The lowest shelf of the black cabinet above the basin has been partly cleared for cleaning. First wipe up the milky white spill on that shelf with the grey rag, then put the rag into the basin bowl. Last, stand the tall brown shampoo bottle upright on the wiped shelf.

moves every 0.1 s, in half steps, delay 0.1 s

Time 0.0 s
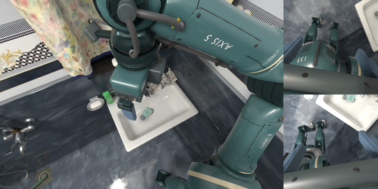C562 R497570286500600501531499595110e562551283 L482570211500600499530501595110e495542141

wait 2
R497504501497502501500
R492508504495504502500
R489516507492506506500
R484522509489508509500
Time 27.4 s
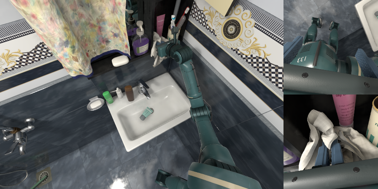C562 R517623396457537582589500547005e567655304 L482570211500600499530501595110e494542141

R506502487
R498502489
R488502492
R484502499
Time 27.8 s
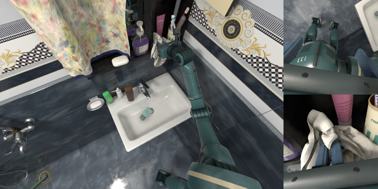C562 R517623393457537582589500546005e567656303 L482570211500600499530501595110e494542141

R482502504
R480502508
R482502509
R482502511
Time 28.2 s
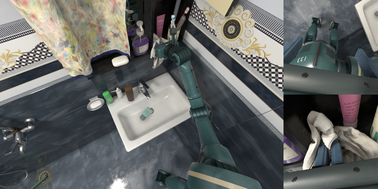C562 R513623394457537582589500546005e566655304 L482570211500600499530501595110e494542141

R483502513
R485502514
R489502513
R498502512
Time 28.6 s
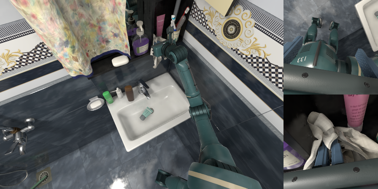C562 R511623397457537582589500546005e565653305 L482570211500600499530501595110e494542141

R508502509
R516502503
R518502498
R517502493
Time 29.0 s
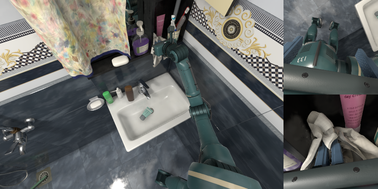C562 R513623397457537582588500547005e566654305 L482570211500600499530501595110e494542141

R517502493
R517502493
R516502491
R513502487
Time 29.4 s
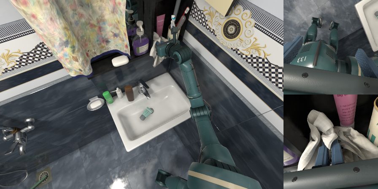C562 R516623395457537582589500547005e567655304 L482570211500600499530501595110e494542141

R508502488
R499502489
R489502490
R484502490
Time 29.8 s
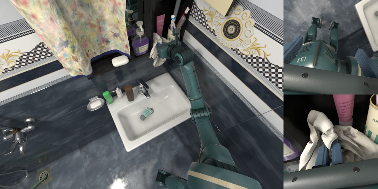C562 R516623393457537582589500546005e567657303 L482570211500600499530501595110e494542141

R483502488
R484498486
R487494483
R505480474498502499500
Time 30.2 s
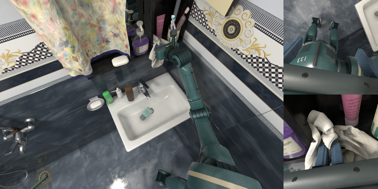C562 R514623390457538582589500546005e567657303 L482570211500600499530501595110e494542141

R524468460498506499500
R542472438499510497500
R549488424497514497500
R548498428496514499500
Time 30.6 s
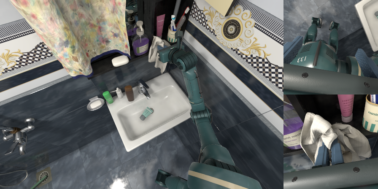C562 R521618378464539584592500540005e568660300 L482570211500600499530501595110e494542141

R537500441496512499500
R522500467
R508500490
hold
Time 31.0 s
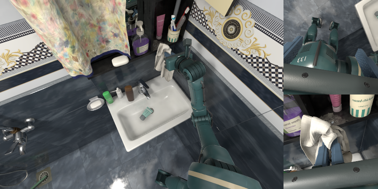C562 R527618370468541586594500535005e569662298 L482570211500600499530501595110e494542141

hold
hold
hold
hold
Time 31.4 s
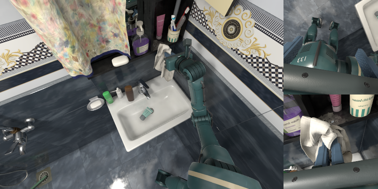C562 R527618370468541585594500535005e569662298 L482570211500600499530501595110e494542141

hold
hold
hold
hold
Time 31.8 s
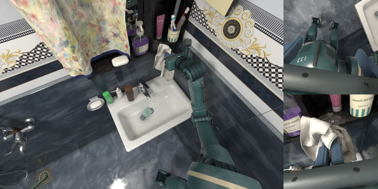C562 R527618370468541586594500535005e569662298 L482570211500600499530501595110e494542141

hold
hold
hold
hold
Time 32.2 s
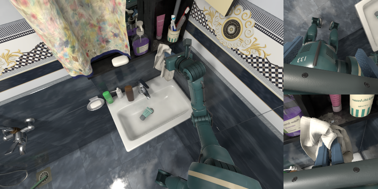C562 R527618370468541586594500535005e569662298 L482570211500600499530501595110e494542141

hold
hold
hold
hold
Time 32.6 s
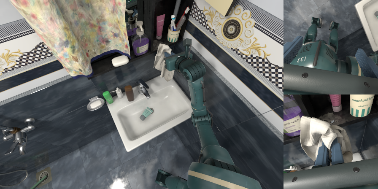C562 R527618370468541586594500535005e569662298 L482570211500600499530501595110e494542141

hold
hold
hold
hold
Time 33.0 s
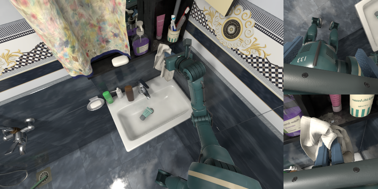C562 R527618370468541586594500535005e569662298 L482570211500600499530501595110e494542141

hold
hold
hold
hold
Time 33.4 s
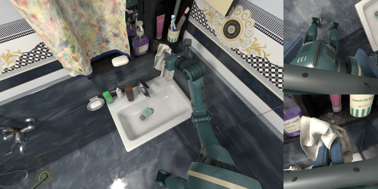C562 R527618370468541586594500535005e569662298 L482570211500600499530501595110e494542141

hold
hold
hold
hold
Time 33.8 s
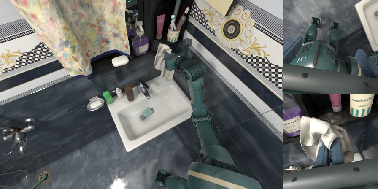C562 R527618370468541586594500535005e569662298 L482570211500600499530501595110e494542141

hold
hold
hold
hold
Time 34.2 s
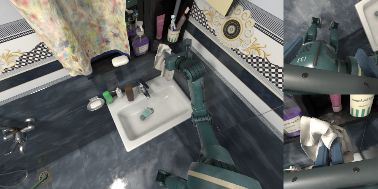C562 R527618370468541586594500535005e569662298 L482570211500600499530501595110e494542141

hold
hold
hold
hold
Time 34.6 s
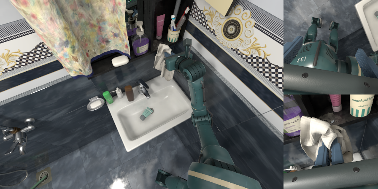C562 R527618370468541586594500535005e569662298 L482570211500600499530501595110e494542141

R480500527502494501500
R460504556504486501500
R452506572506484502500e496478518
R452506572506486502500
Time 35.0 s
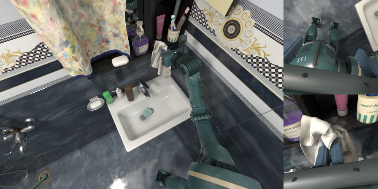C562 R520619380462539584591500542005e568659301 L482570211500600499530501595110e494542141

R457504570
R463504564502496501500
R471508553
R477514541
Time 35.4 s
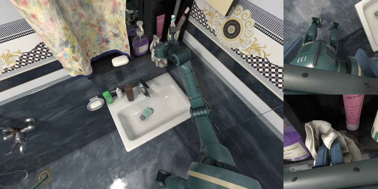C562 R512620393458538583589499545005e566653305 L482570211500600499530501595110e495542141

R484516522
R488514504
R493510489
R500506481
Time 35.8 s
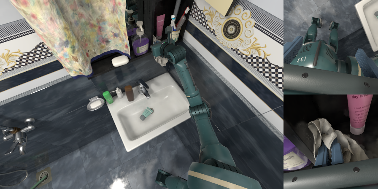C562 R510622395458537583589499545005e565653305 L483570211500600499530501595110e494542141

R505506479
R510504482
R514502490
R518502502
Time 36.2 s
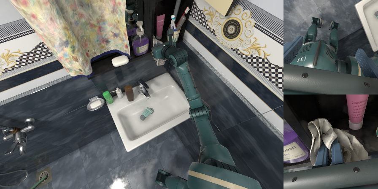C562 R512622392458537583589499545005e566656304 L482570211500600499530501595110e494542141

R514502513
R507502522
R497502522500500500500
R489502520
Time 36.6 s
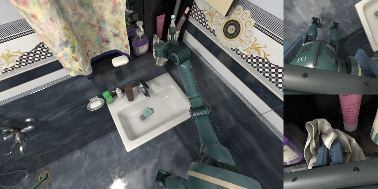C562 R514623395458537583589500546005e566654305 L482570211500600499530501595110e494542141

R487502513
R491502508
R502502505
R514502503
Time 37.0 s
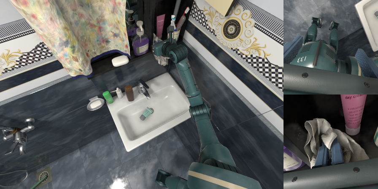C562 R512623397458537583589499546005e566653305 L482570211500600499530501595110e494542141

R519502500
R518502496
R510502489
R500502483
